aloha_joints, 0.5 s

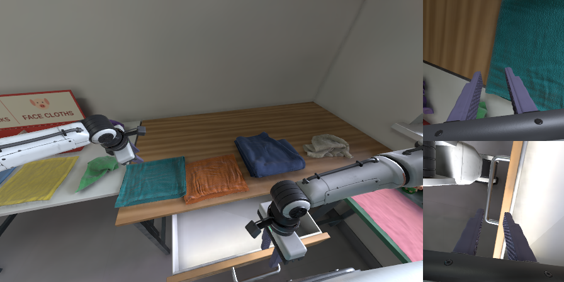R joints 78 58 -115 138 71 -73 -7, 203 -210 818, -22 1 -98, 98 0 -22, 35. L joints 88 39 -101 90 66 -62 -12, 621 210 912, 45 0 -89, -84 -33 -43, 40. Torso joints 393. Base. Head -12 42. Camera 152 -17 1369, 73 -15 -67, -21 -98 0
[1.541, 0.689, -1.761, 1.564, 1.143, -1.087, -0.214, 0.32, 1.359, 1.008, -2.006, 2.405, 1.246, -1.277, -0.128, 0.27, 0.393, 0.000, 0.000, 0.000, -0.208, 0.732]

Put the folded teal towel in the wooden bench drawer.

[1.569, 0.619, -1.823, 1.455, 1.225, -1.037, -0.639, 0.32, 1.462, 0.909, -1.903, 2.372, 1.326, -1.301, -0.087, 0.29, 0.393, 0.000, 0.000, 0.000, -0.206, 0.731]
